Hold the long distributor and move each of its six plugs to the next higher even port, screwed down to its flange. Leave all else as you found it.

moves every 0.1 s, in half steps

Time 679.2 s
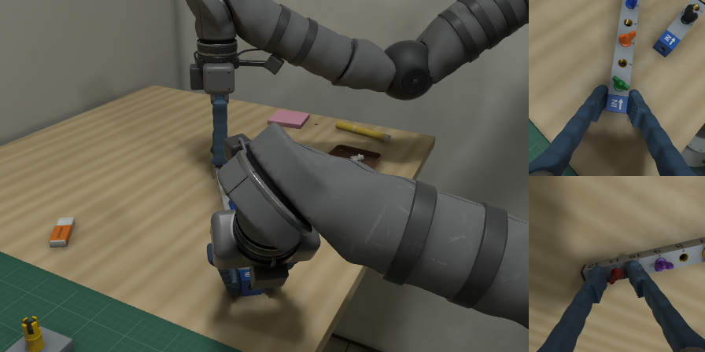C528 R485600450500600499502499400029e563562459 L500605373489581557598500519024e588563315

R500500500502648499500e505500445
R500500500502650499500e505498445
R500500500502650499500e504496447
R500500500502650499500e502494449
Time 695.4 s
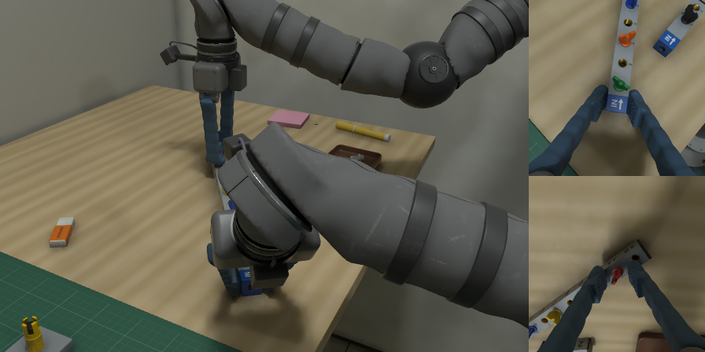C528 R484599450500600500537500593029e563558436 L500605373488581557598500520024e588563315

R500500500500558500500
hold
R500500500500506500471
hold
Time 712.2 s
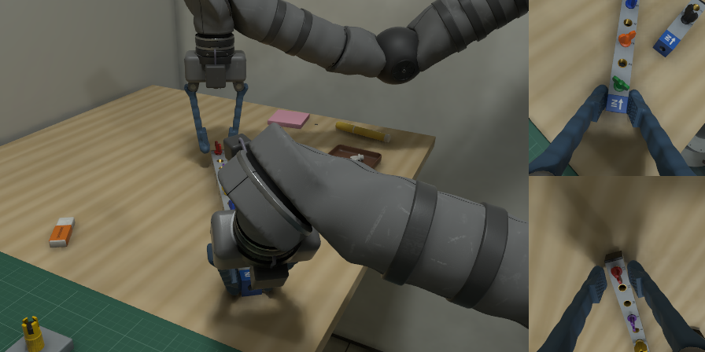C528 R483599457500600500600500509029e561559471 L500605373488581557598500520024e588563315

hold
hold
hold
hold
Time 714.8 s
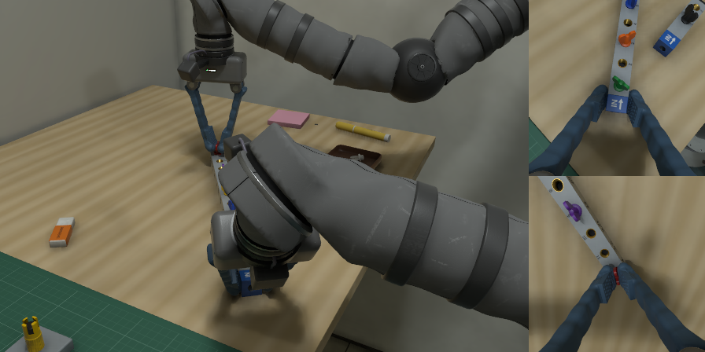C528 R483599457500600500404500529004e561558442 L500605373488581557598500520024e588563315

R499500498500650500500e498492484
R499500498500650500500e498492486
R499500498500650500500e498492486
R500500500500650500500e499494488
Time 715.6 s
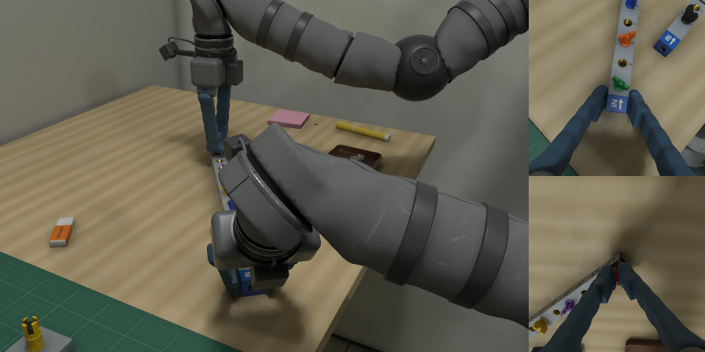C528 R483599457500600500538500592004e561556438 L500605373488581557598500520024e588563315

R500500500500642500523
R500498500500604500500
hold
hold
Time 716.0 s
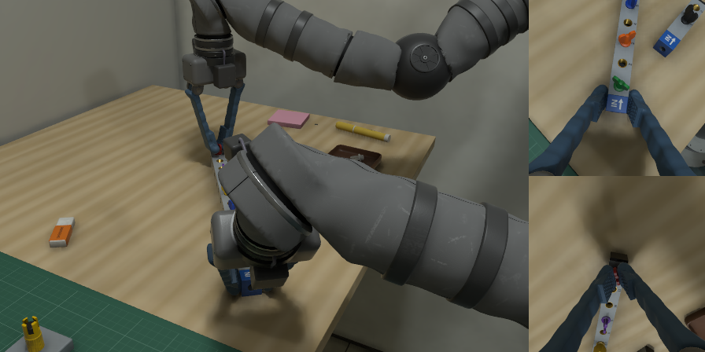C528 R483599457500600500586500551006e561555437 L500605373488581557598500520024e588563315

hold
R500500500
R500500500500492500500
R500500500500454500500
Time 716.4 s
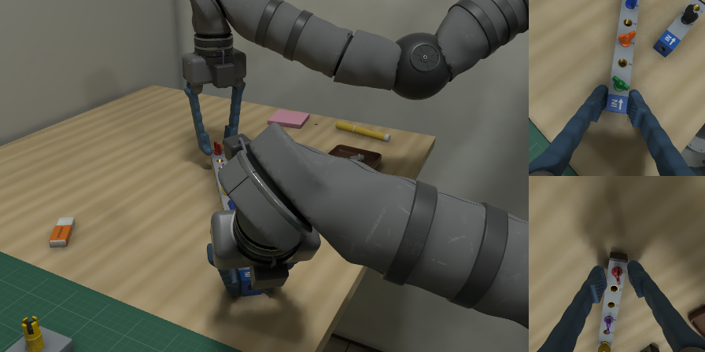C528 R483599457500600500587500550029e561555437 L500605373488581557598500520024e588563315

R500500500500408500500
R500500500500372500500e502506508
R500502500500356500500e503508510
R500502500500352500500e501508512
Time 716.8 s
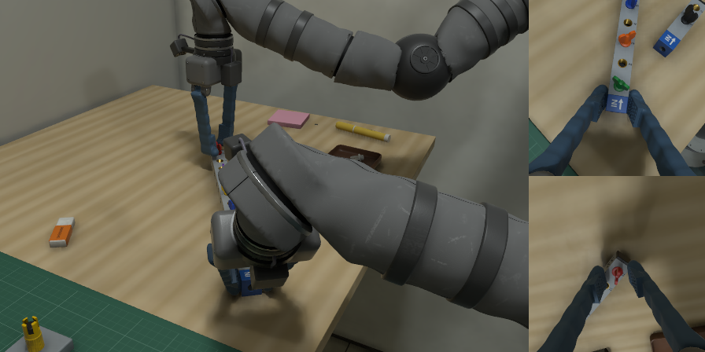C528 R483599457500600501545500589029e561556438 L500605373488581557598500520024e588563315

R500502500498350501500e501506510
R500500500500350500500e501506512
R501500502500350500500
R500500500500350500500
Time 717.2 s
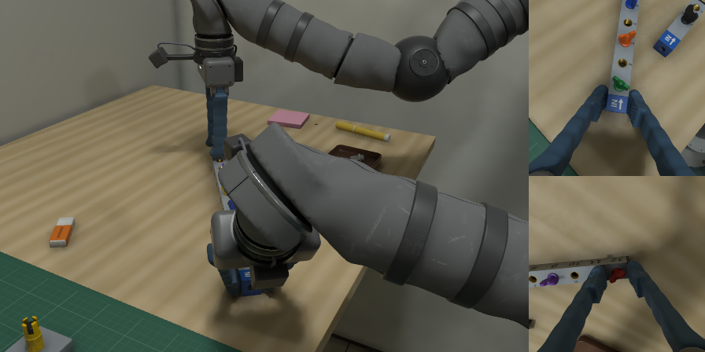C528 R483599457500600500464500593029e561557439 L500605373488581557598500520024e588563315

R500500500500350500500
R500500500500350500500e501506516
R502500499500350500500e502508520
R500500500500350500500e500508523
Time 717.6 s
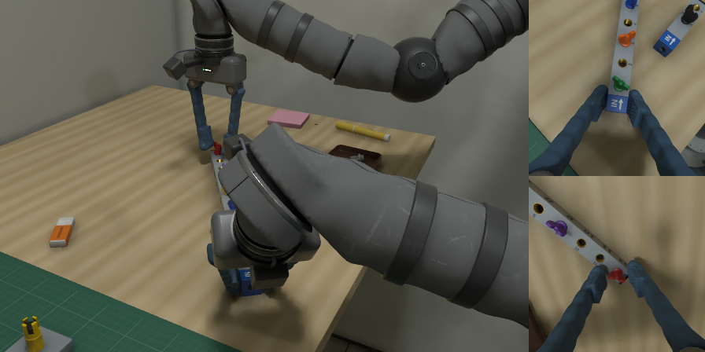C528 R483599457500600500407500536029e561558442 L500605373488581557598500520024e588563315

R500500500500350500500e500508523
R500500500500350500500e501508525
R500502500500350500500e501510527
R501500502500350500500e501510531
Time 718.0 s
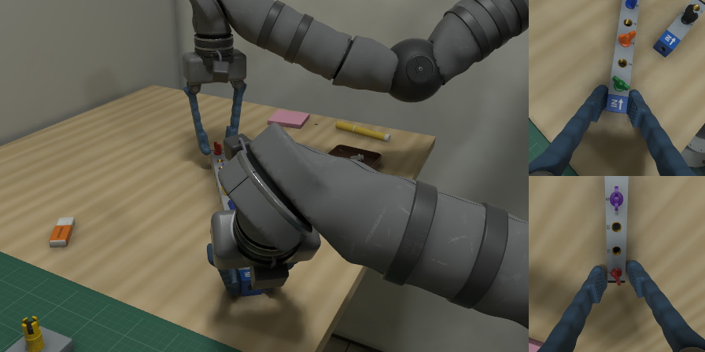C528 R483599457500600500411500455029e562559446 L500605373488581557598500520024e588563315

R502500499500350500500e501510533
R500500500500350500500e500508537
R500500500500350500500
R500500500500350500500
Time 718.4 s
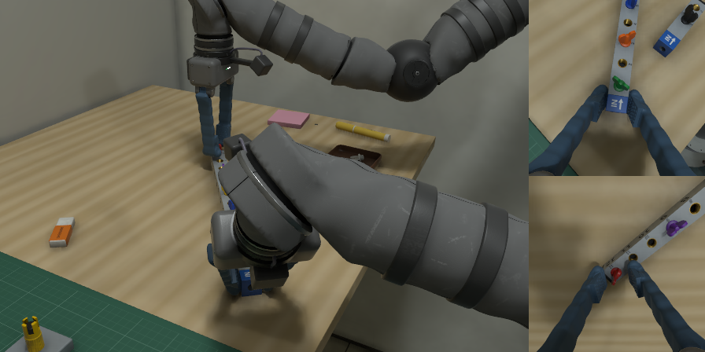C528 R483599457500600501474501403029e562560451 L500605373488581557598500520024e588563315

R500500500498350499500
R500500500498350499500
R501500502498350499500e497500557
R500500500498350501500e500500558
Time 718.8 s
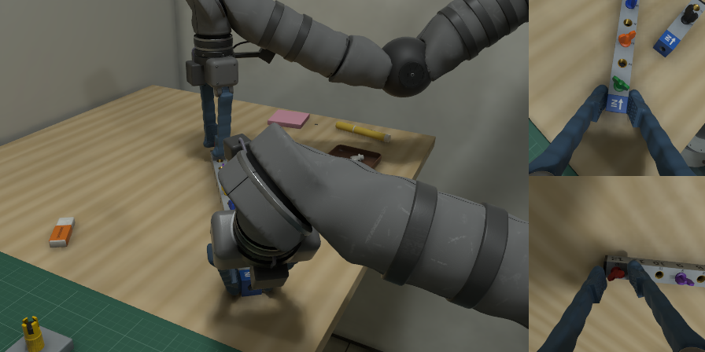C528 R483599457500600500555500416029e561561458 L500605373488581557598500520024e588563315

R500500500498350501500e500498558
R500500500500350500500e499494554
R500500500500358500500e498492551
R501500502500398500500
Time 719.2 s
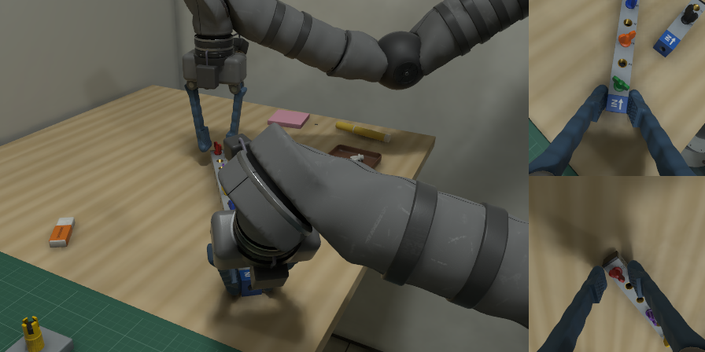C528 R483599457500600501599500484029e561560467 L500605373488581557598500520024e588563315

R501500502498444499500
R500500500498480499500
R500500500498494499471
hold
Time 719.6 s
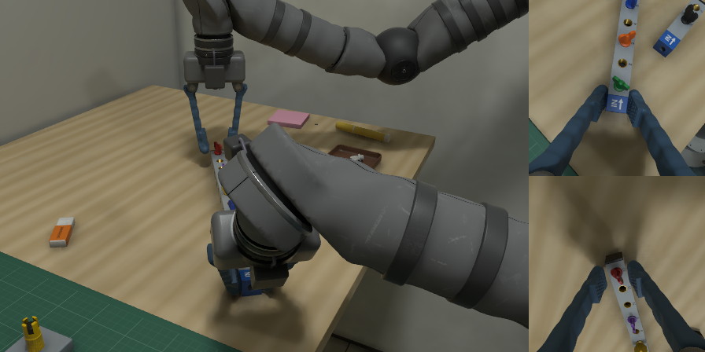C528 R483599457500600500600500509029e561559470 L500605373488581557598500520024e588563315

R500500500500500500500
hold
hold
hold
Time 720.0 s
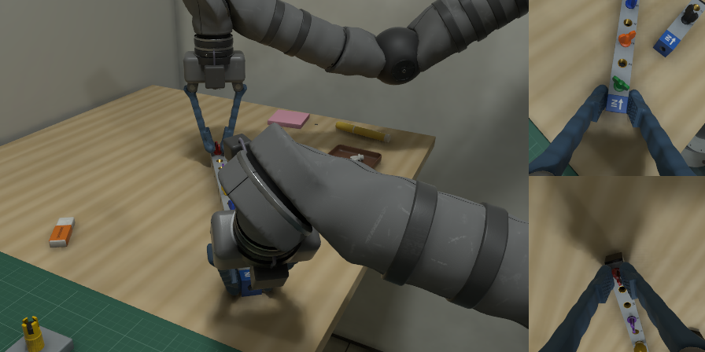C528 R483599457500600500600500509005e561559470 L500605373488581557598500520024e588563315

hold
hold
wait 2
R501500498500546500500
R499500498500594500500
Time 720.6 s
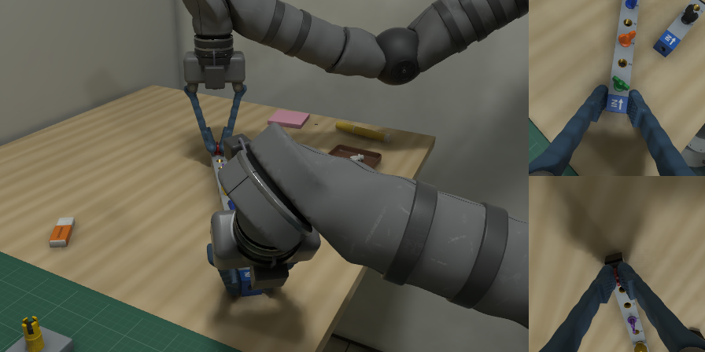C528 R483599457500600500600500506005e561560470 L500605373488581557598500520024e588563315

R501500498500632500500
R500500500500646500500
R502500499500650500500
R500500500500650500500
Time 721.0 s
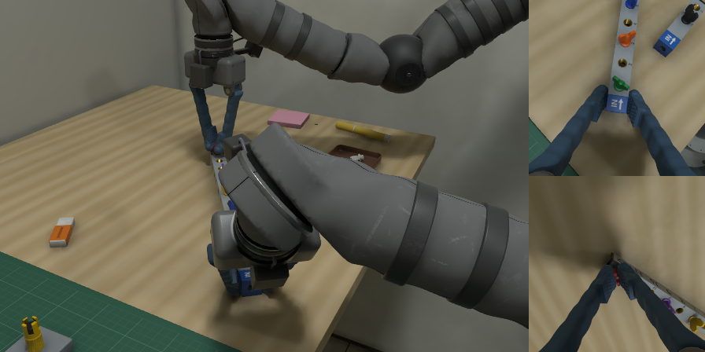C528 R483599457500600500576500436005e562561462 L500605373488581557598500520024e588563315

R500500500500650500500
R500500500500650500500e500496450
R500500500502650499500e499494452
R500500500502650499500e500494456
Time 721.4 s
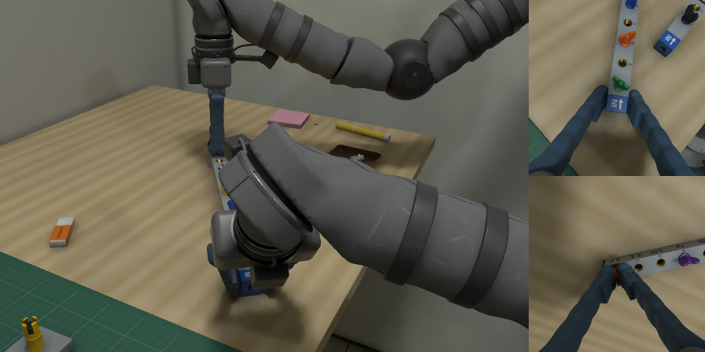C528 R483599457500600500503500400005e562561453 L500605373488581557598500520024e588563315

R500500500502650499500e498492457
R502500499500650500500e499492461
R502500499500650500500e498490465
R500500500500650500500e499490469
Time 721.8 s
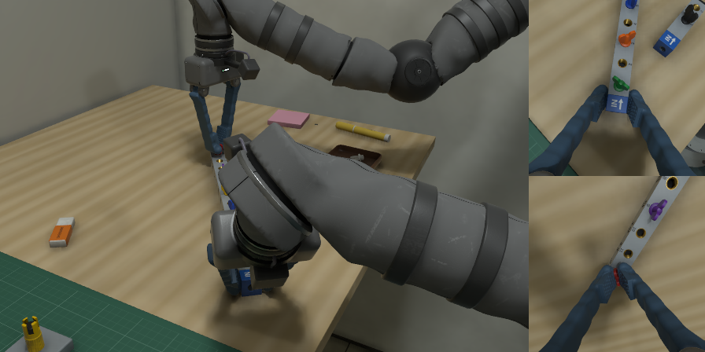C528 R483600457500600500428500431004e562560447 L500605373488581557598500520024e588563315

R500500500500650500500e499490473
R500500500500650500500e497490476
R500500500500650500500e498490478
R500500500500650500500e496490480
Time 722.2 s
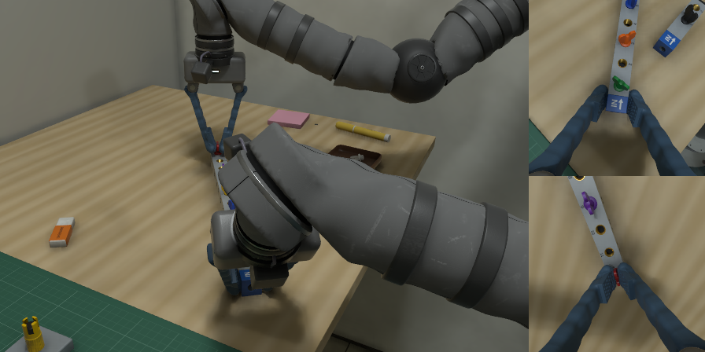C528 R483600457500600500400500507005e562558442 L500605373488581557598500520024e588563315

R500500500500650500500e498490484
R500500500500650500500e498492486
R500500500500650500500e499492488
R500500500500650500500e499492488
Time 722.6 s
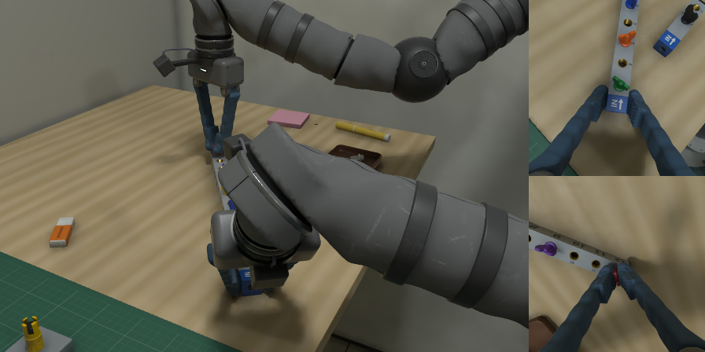C528 R483600457500600500438500579004e561557440 L500605373488581557598500520024e588563315

R500500500500650500500e499492488
R500500500500650500500e499494490
R499500498500650500500e499494490
R499500498500650500500e500494492
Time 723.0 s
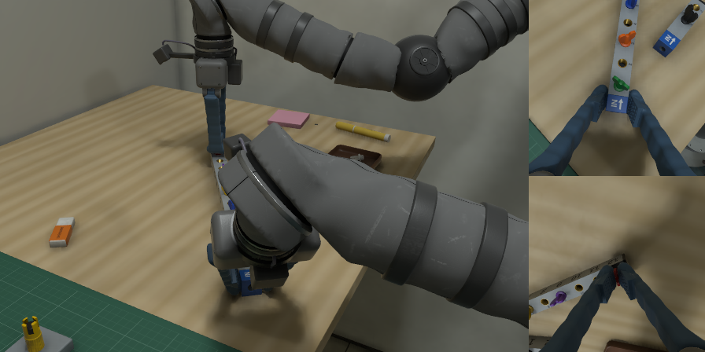C528 R483600457500600500517500599004e561556438 L500605373488581557598500520024e588563315

R499500498500650500500e500496492
R500500500498642501523
R500498500498604501500
hold
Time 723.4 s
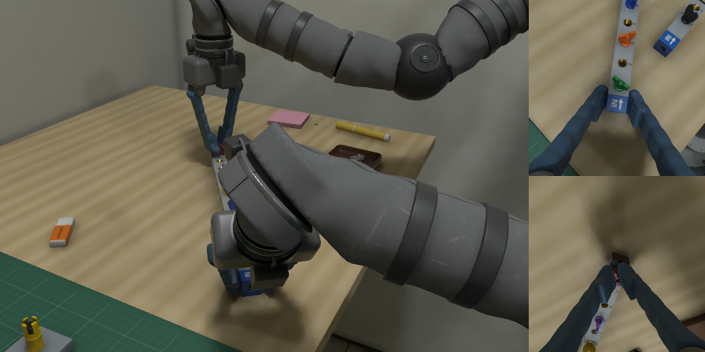C528 R483600457500600500582500558004e561555437 L500605373488581557598500520024e588563315

R500498500500522500500
R500500500
hold
R500500500500492500500
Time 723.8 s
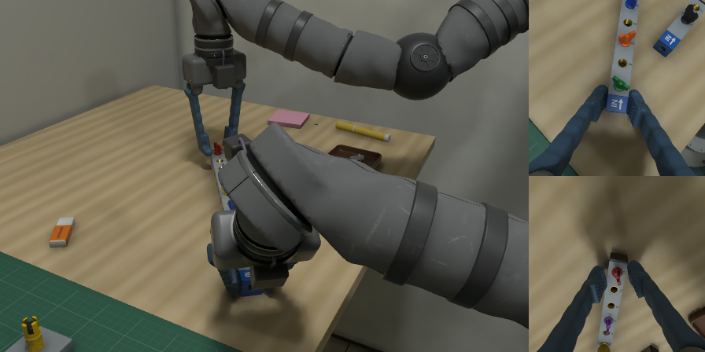C528 R483600457500600500587500550029e561555437 L500605373488581557598500520024e588563315

R500500500500454500500
R500500500500408500500
R500500500500372500500e502506508
R500500500500356500500e503508510
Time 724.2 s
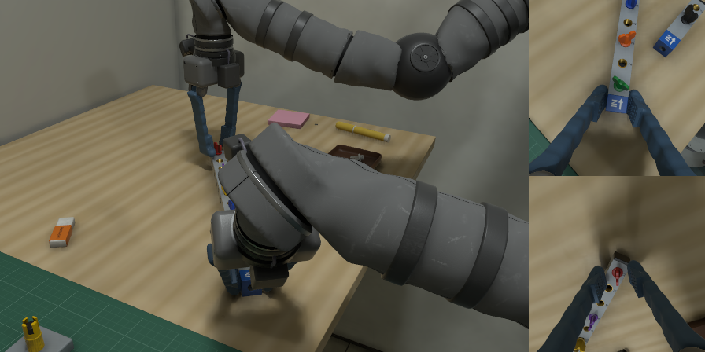C528 R483600457500600500562500579029e561555437 L500605373488581557598500520024e588563315

R500500500500352500500e501508512
R500500500500350500500
R502500499500350500500
R502500499500350500500
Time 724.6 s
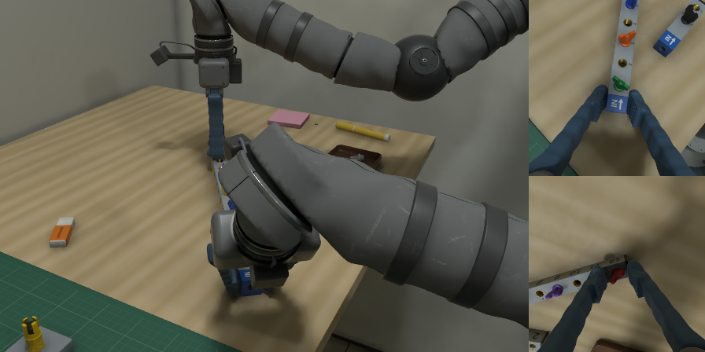C528 R483599457500600500483500599029e561556439 L500605373488581557598500520024e588563315

R500500500500350500500e501508512
R500502500500350500500e501508516
R500502500500350500500e502508520
R500500500500350500500e501508518
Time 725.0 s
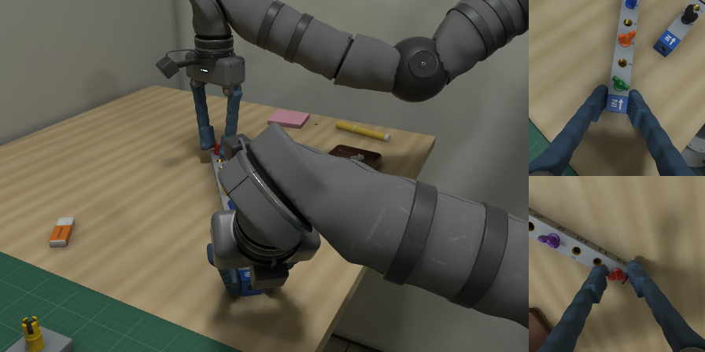C528 R483600457500600500416500554029e561557441 L500605373488581557598500520024e588563315

R500500500500350500500e501508518
R500500500500350500500e502508520
R500500500500350500500
R500500500500350500500
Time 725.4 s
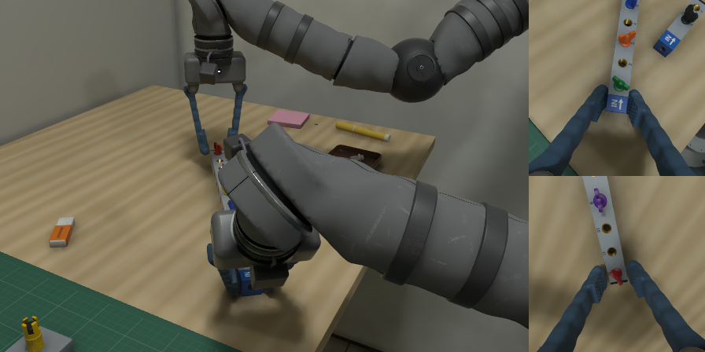C528 R483600457500600500404500473029e562559444 L500605373488581557598500520024e588563315

R500500500500350500500
R501500502500350500500e501510533
R500500500498350501500e501510539
R500500500500350500500e500510544
